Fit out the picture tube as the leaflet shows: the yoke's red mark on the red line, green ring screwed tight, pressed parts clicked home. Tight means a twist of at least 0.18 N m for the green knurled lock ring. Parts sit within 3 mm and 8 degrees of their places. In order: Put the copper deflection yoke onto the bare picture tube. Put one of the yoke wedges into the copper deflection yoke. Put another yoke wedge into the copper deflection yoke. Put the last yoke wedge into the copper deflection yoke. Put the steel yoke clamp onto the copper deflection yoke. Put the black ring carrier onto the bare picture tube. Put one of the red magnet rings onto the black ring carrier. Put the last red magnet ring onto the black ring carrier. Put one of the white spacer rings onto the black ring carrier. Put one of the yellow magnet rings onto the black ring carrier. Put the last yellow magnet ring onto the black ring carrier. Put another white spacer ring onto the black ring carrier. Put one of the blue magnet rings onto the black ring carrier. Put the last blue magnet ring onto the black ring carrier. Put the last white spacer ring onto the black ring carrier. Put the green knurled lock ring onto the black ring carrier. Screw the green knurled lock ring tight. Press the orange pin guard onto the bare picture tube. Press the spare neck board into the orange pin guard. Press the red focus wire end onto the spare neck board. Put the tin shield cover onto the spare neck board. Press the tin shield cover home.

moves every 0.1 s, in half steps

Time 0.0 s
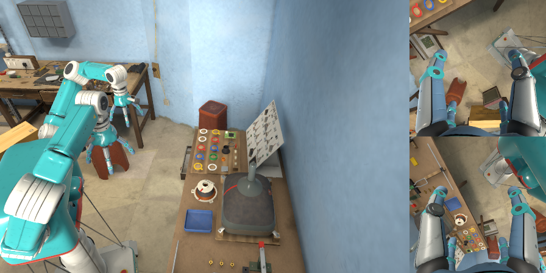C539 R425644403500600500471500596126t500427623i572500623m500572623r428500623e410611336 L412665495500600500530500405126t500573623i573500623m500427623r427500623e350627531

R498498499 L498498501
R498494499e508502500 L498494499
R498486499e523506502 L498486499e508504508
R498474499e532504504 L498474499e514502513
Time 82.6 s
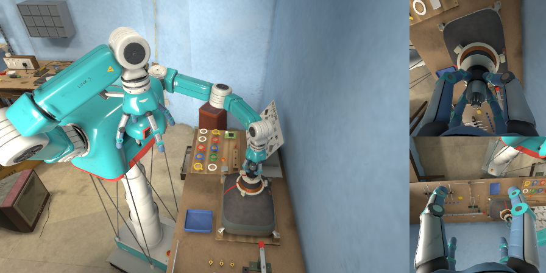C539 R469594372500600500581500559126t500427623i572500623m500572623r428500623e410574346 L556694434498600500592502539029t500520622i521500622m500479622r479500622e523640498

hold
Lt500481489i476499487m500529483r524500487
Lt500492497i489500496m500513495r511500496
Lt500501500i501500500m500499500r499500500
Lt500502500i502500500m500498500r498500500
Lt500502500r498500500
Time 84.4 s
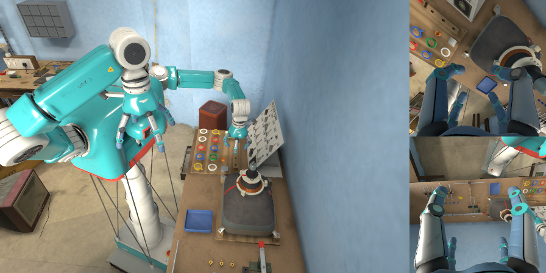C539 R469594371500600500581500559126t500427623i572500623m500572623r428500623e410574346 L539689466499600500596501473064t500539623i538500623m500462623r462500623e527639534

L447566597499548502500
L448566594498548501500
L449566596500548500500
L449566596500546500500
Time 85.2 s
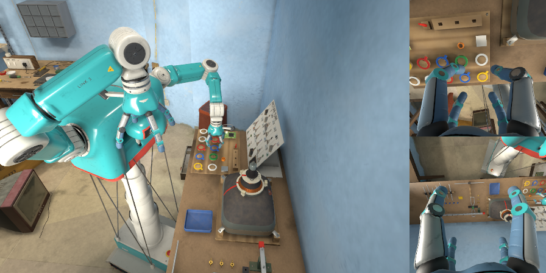C539 R469594372500600500581500559126t500427623i572500623m500572623r428500623e410574346 L517720509499600500554501416064t500539623i538500623m500462623r462500623e509644575

L450564594498546501500
L449566598500548500500
L449566596500548500500
L449564596500548500500
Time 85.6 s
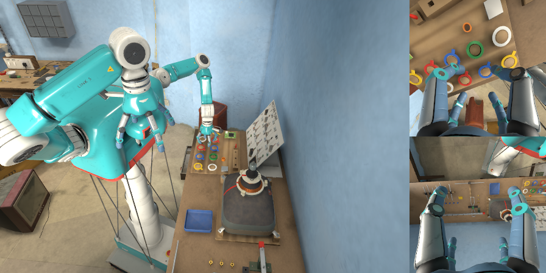C539 R469594372500600500581500559126t500427623i572500623m500572623r428500623e410574346 L506735530499600500521500402064t500539623i538500623m500462623r462500623e498640587

L454566591500546500500
L458572583500546500500
L469570562500540500500
L483560531500530500500
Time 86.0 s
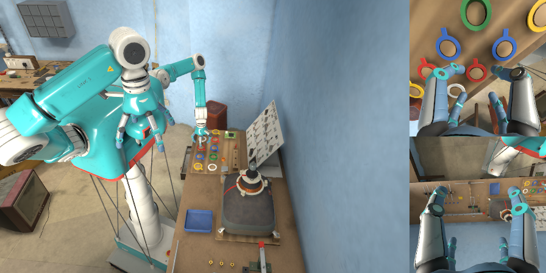C539 R469594372500600500581500559126t500427623i572500623m500572623r428500623e410574346 L498750546499600500489500401064t500539623i538500623m500462623r462500623e491641592

L494538510500518500500
L499514502500508500500
hold
hold
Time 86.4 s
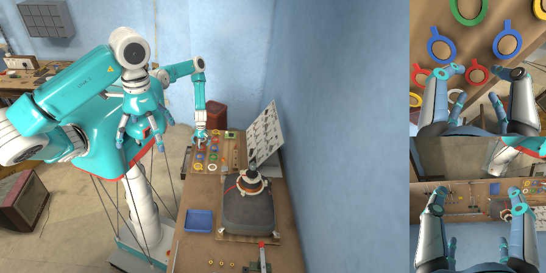C539 R469594372500600500581500559126t500427623i572500623m500572623r428500623e410574346 L498754546499600500483500402064t500539623i538500623m500462623r462500623e491645592

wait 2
L499498498
hold
L502498499
hold
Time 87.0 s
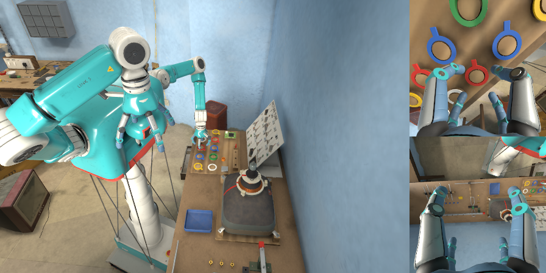C539 R469594372500600500581500559126t500427623i572500623m500572623r428500623e410574346 L498754546499600500483500401064t500539623i538500623m500462623r462500623e491645592

hold
L498502501
L497516505500502500500
L496530507
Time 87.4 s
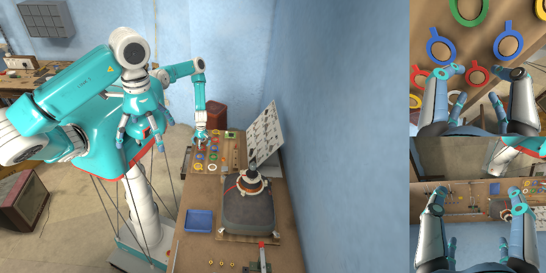C539 R469594372500600500581500559126t500427623i572500623m500572623r428500623e410574346 L498756546499600500482500402064t500539623i538500623m500462623r462500623e491646591

L497532505500502500500e504524493
L499528502500502500500e506520492
L500514500
hold
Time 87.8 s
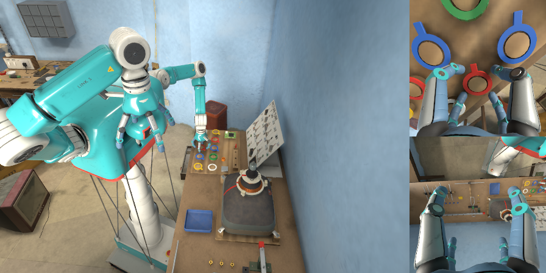C539 R469594372500600500581500559126t500427623i572500623m500572623r428500623e410574346 L498762547499600500481500402064t500539623i538500623m500462623r462500623e492650590

hold
Lt500497500i496500500m500504500r504500500
Lt500490500i495500500m500505500r505500500
Lt500493500
Li495500500m500505500r505500500
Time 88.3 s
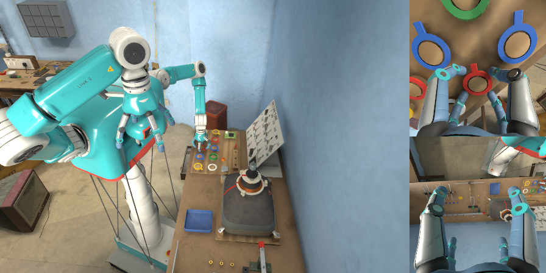C539 R469594372500600500581500559126t500427623i572500623m500572623r428500623e410574346 L498762547499600500481500402053t500532623i535500623m500465623r465500623e492650590

Lt500497500i495500500m500505500r505500500
Lt500500501i499500500m500501500r501500500
Lt500496500i494500499m500506499r506500499
Lt500493498i490500497m500510497r510500497
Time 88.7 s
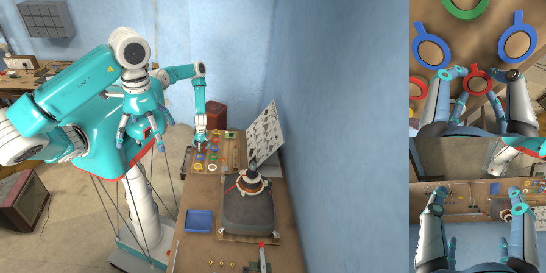C539 R469594372500600500581500559126t500427623i572500623m500572623r428500623e410574346 L498762547499600500481500402050t500531623i532500623m500468623r468500623e492650590

hold
Lt500492498i490500497m500511497r510500497
hold
hold
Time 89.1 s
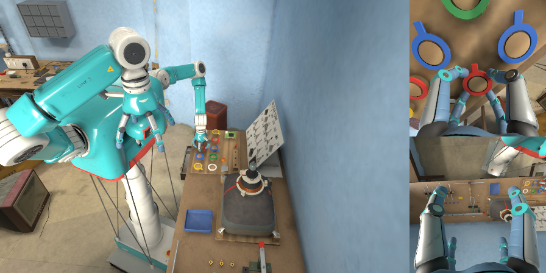C539 R469594372500600500581500559126t500427623i572500623m500572623r428500623e410574346 L498762547499600500481500402046t500529623i530500623m500469623r470500623e492650590

L500474500499494498500
L500448500499484498500
L501424496498464499500
L507410486497448497500
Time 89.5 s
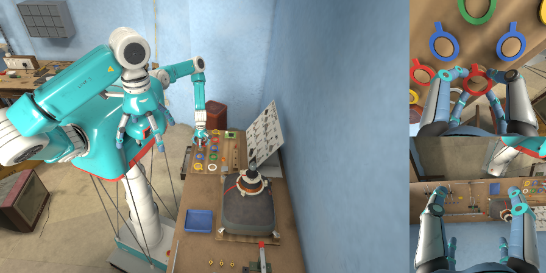C539 R469594372500600500581500559126t500427623i572500623m500572623r428500623e410574346 L498752546500600499495499400046t500529623i530500623m500469623r470500623e490643593

L519414464497440497500
L532426442495436497500
L543434427493436498500
L546436422494436500500
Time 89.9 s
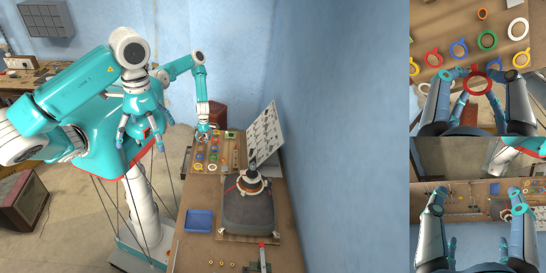C539 R469594372500600500581500559126t500427623i572500623m500572623r428500623e410574346 L505735535503600496541495409046t500529623i530500623m500469623r470500623e491636592

L543438420496436499500e537512474
L541438419496438499500
L541438419494438500500
L541438421491436498500
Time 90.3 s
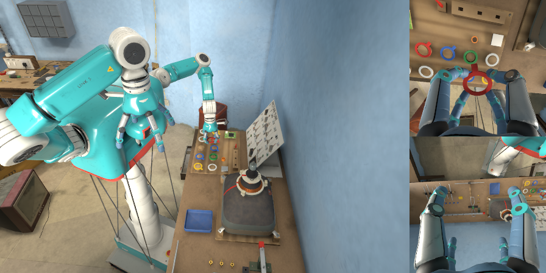C539 R469594372500600500581500559126t500427623i572500623m500572623r428500623e410574346 L514722517505600494579492439046t500529623i530500623m500469623r470500623e500640586

L541436419491436498500
L541436419492436500500
L541436419492436502500
L539436420490436501500
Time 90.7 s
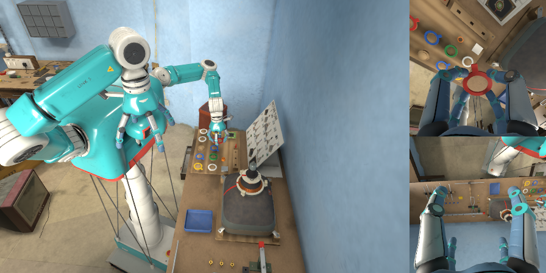C539 R469594372500600500581500559126t500427623i572500623m500572623r428500623e410574346 L524708499509599492598490484046t500529623i530500623m500469623r470500623e510645574

L539436420490438501500
L539436420490438503500e545500428
L539436420490438503500e542496425
L539436420490438503500
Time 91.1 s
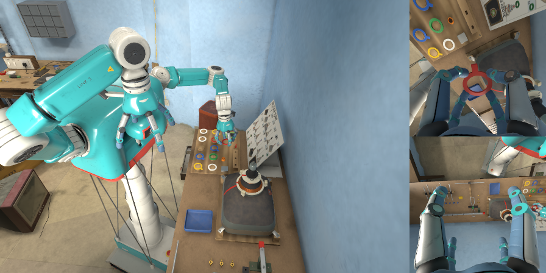C539 R469594372500600500581500559126t500427623i572500623m500572623r428500623e410574346 L533694480512599489595492531046t500529623i530500623m500469623r470500623e519646558

L538436418488436503500
L538436418486436502500
L539438420486438502500
L541440419486438504500
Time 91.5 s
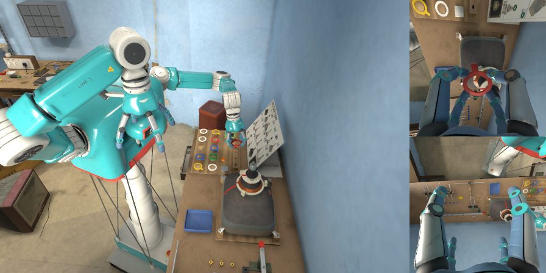C539 R469594372500600500581500559126t500427623i572500623m500572623r428500623e410574346 L542680462515598486569500572046t500529623i530500623m500469623r470500623e526644540

L542454417487438505500
L542472415486442504500
L536488424490458503500
L530496440494476502500
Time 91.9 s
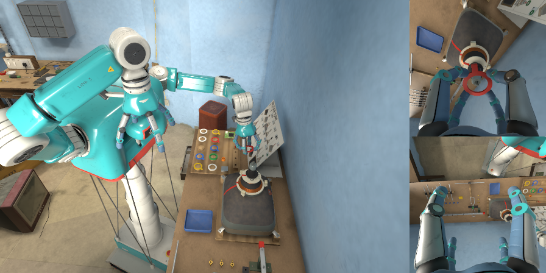C539 R469594371500600500581500559126t500427623i572500623m500572623r428500623e410574346 L551674444517597484534509593046t500529623i530500623m500469623r470500623e527641521

L525502452496488501500
L520506460498496499500
L510516477
L504524491
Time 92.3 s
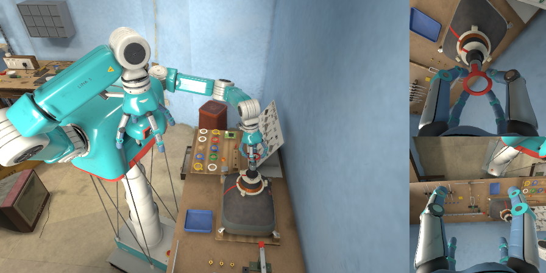C539 R469594371500600500581500559126t500427623i572500623m500572623r428500623e410574346 L555676435518597484529510595046t500529623i530500623m500469623r470500623e526641512

L500530500
L498530501
L498530501
L498530501
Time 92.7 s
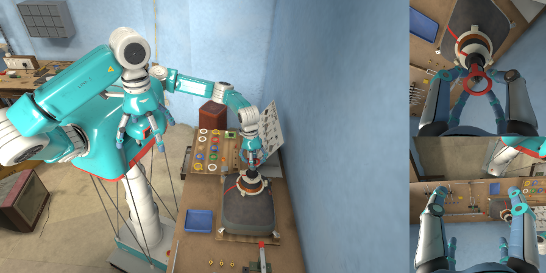C539 R469594372500600500581500559126t500427623i572500623m500572623r428500623e410574346 L556683435518597484529510595046t500529623i530500623m500469623r470500623e526645512

L496528501
L497526503
L499516502
hold
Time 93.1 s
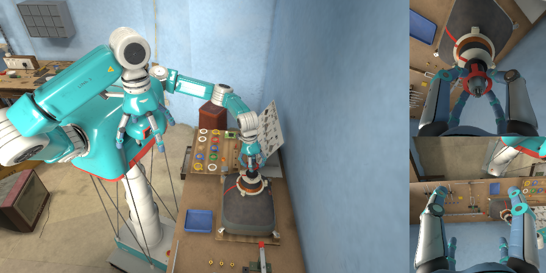C539 R469594372500600500581500559126t500427623i572500623m500572623r428500623e410574346 L556689435518597484529511595046t500529623i530500623m500469623r470500623e525648512

hold
hold
L498496501
hold
L496496501
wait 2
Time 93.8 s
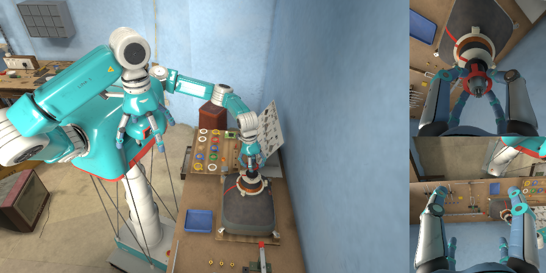C539 R469594372500600500581500559126t500427623i572500623m500572623r428500623e410574346 L555689435518597484529511595046t500529623i530500623m500470623r470500623e525648512

hold
L499498502500498500500
L497504503500494500500
L495506503500492500500
L496504501
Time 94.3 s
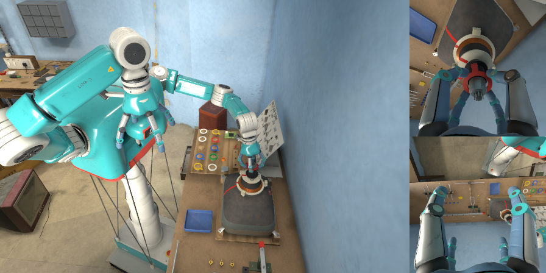C539 R469594372500600500581500559126t500427623i572500623m500572623r428500623e410574346 L555690435518597484526511596046t500529623i530500623m500470623r470500623e525648513

L499502498
L501500498
L503498497503500503500
L503498497509500512500
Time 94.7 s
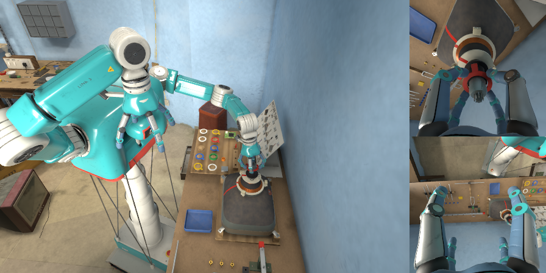C539 R469594372500600500581500559126t500427623i572500623m500572623r428500623e410574346 L556691435517597485525510596046t500529623i530500623m500470623r470500623e525648511

L503500497518500520500
L503502495521500524500
L501502498518500520500
L498502501509500510500
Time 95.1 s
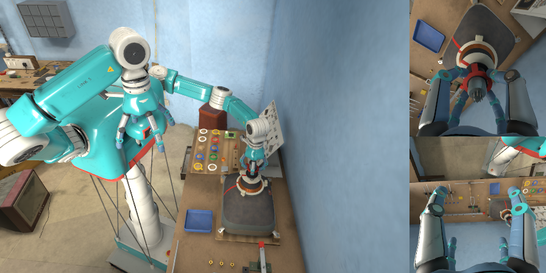C539 R469594371500600500581500559126t500427623i572500623m500572623r428500623e410574346 L556692434502600499524501597046t500529623i530500623m500470623r470500623e523644500

L497504503
L497506503
L497508503
L496508501
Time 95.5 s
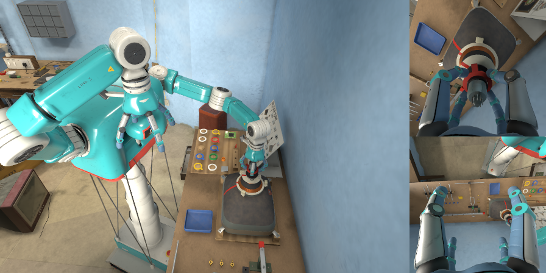C539 R469594372500600500581500559126t500427623i572500623m500572623r428500623e410574346 L556694434501600500524500597046t500529623i530500623m500470623r470500623e523645499

L498508501
L498508501t500492497m500509498
L498508501
L498506501
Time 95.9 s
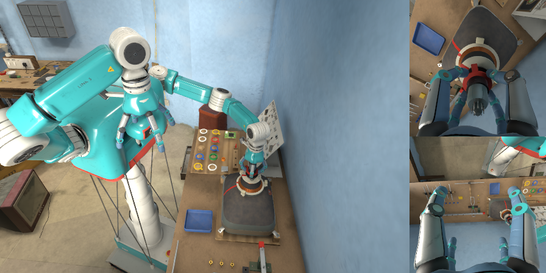C539 R469594372500600500581500559126t500427623i572500623m500572623r428500623e410574346 L556696434501600500524500597046t500529623i530500623m500469623r470500623e522646499

L498506501
L498506501
L500508500
L501508502
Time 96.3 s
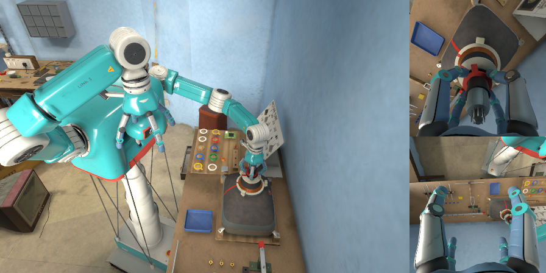C539 R469594372500600500581500559126t500427623i572500623m500572623r428500623e410574346 L556698434501600500524500597046t500529623i530500623m500469623r470500623e522647499

L499506502i491499498m500511497r509499498
hold
hold
Lt500495499i494500499m500506499r505500499
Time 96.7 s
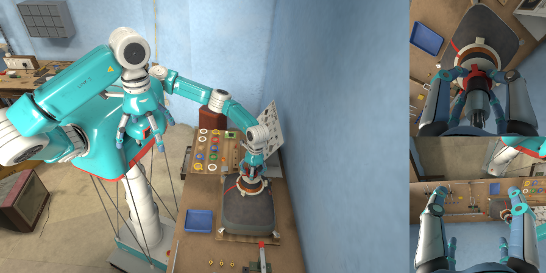C539 R469594372500600500581500559126t500427623i572500623m500572623r428500623e410574346 L556699434501600500524500597047t500529623i530500623m500469623r470500623e522648499

Lt500499500i499500500m500501500r501500500
Lt500501500i501500500m500499500r499500500
Lt500503500i503500500m500497500r498500500
Lr497500500
L498498501m500498500
Lm500498500r499500500
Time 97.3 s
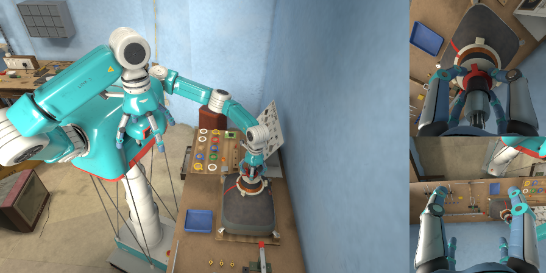C539 R469594372500600500581500559126t500427623i572500623m500572623r428500623e410574346 L556700435501600500524500597052t500532623i533500623m500467623r467500623e522648499

Lm500498500
L498486501500502500500t500506500i505500500m500495500r495500500
L498462501500504500500
L498432501500508500500
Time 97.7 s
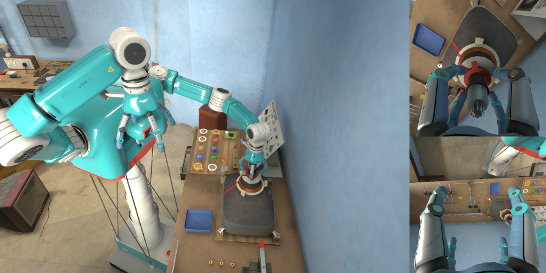C539 R469594372500600500581500559126t500427623i572500623m500572623r428500623e410574346 L556694435501600500527500596061t500537623i537500623m500463623r463500623e522646500

L498400501500516500500
L492400519500520500500t500501500
L483436562500522500500i501500500r499500500
L473480602501524502500e526500613
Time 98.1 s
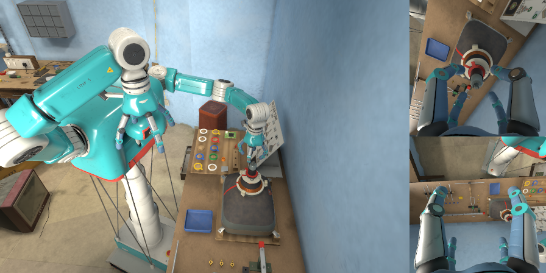C539 R469594371500600500581500559126t500427623i572500623m500572623r428500623e410574346 L553678443501600500541500591063t500538623i538500623m500462623r462500623e526638507

L468518616501524502500e516512630
L466540616500524500500
L467554610501524502500
L468560608501524502500
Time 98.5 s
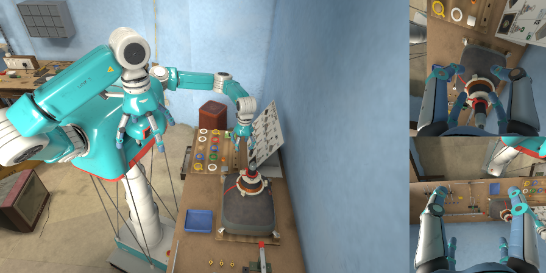C539 R469594372500600500581500559126t500427623i572500623m500572623r428500623e410574346 L547688468500600500557500582063t500538623i538500623m500462623r462500623e527643535

L468562608501522502500
L470560607500522500500
L470560607500524500500
L470562607501524502500
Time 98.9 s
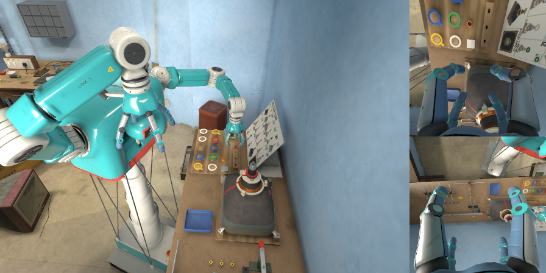C539 R469594372500600500581500559126t500427623i572500623m500572623r428500623e410574346 L540702492500600500571500571063t500538623i538500623m500462623r462500623e519647559

L470562607501522502500e445506591
L470560607500522500500
L470560607500524500500
L470560605500524500500
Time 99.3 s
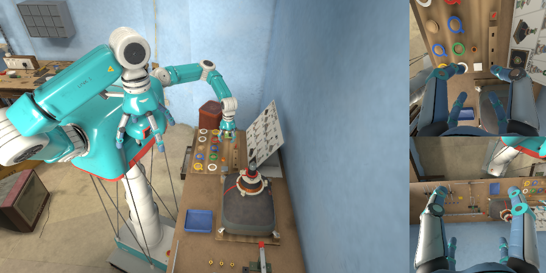C539 R469594372500600500581500559126t500427623i572500623m500572623r428500623e410574346 L534716516500600499582501557063t500538623i538500623m500462623r462500623e506646578

L470560607500524500500
L470560607500522500500
L470562607500522500500
L470562607500524500500
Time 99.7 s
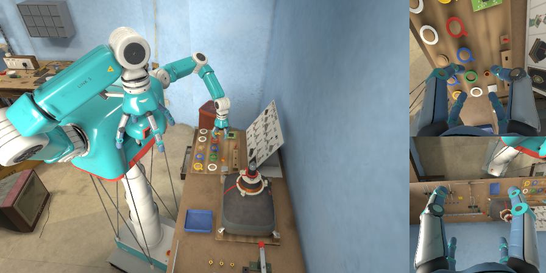C539 R469594372500600500581500559126t500427623i572500623m500572623r428500623e410574346 L528731540500600499591501542063t500538623i538500623m500462623r462500623e494639590

L470560607501524502500
L471560603500522500500
L473566596500522500500
L478568580500522500500
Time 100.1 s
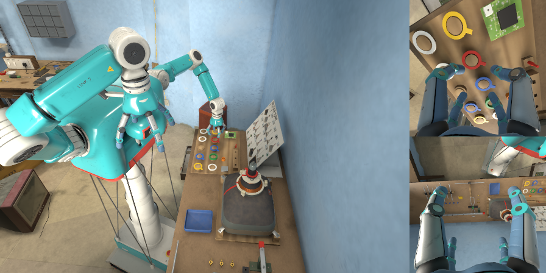C539 R469594372500600500581500559126t500427623i572500623m500572623r428500623e410574346 L522746562499600500597501525063t500538623i538500623m500462623r462500623e487637595

L486562547500518500500
L494548518500512500500
L499526504
hold
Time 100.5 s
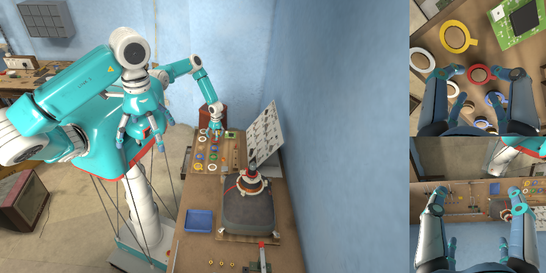C539 R469594372500600500581500559126t500427623i572500623m500572623r428500623e410574346 L521755566499600499598501518063t500538623i538500623m500462623r462500623e487643595

hold
L499514498502502499500
L501530498502504499500
L501532498500504500500
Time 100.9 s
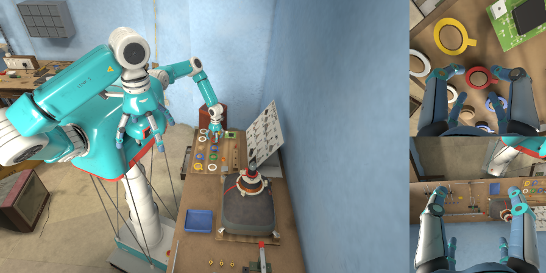C539 R469594372500600500581500559126t500427623i572500623m500572623r428500623e410574346 L521759566499600500599501516063t500538623i538500623m500462623r462500623e487647594

L500524500
L498512501
hold
L500498500
Lt500496500i496500500m500504500r504500500
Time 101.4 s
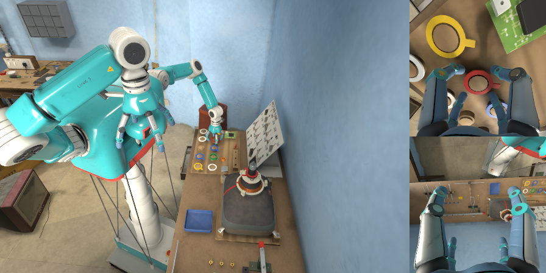C539 R469594372500600500581500559126t500427623i572500623m500572623r428500623e410574346 L521762566499600500599501516063t500538623i538500623m500462623r462500623e487650593

Lt500495500i495500500m500505500r505500500
Lt500495500i495500500
Lt500495500i495500500m500505500r505500500
Lt500495500i495500500m500505500r505500500
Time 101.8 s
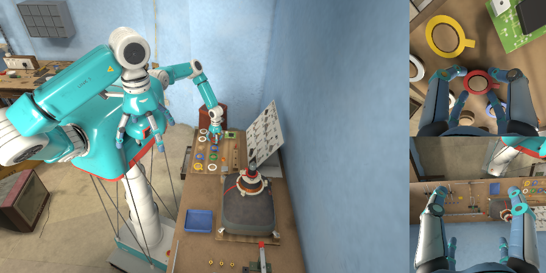C539 R469594372500600500581500559126t500427623i572500623m500572623r428500623e410574346 L521762565499600500599501516052t500532623i533500623m500467623r467500623e487650593

Lt500499500i498500500m500502500r502500500
Lt500495499i492500498m500508498r508500498
Lt500493498i489500497m500511497r511500497
Lr510500497
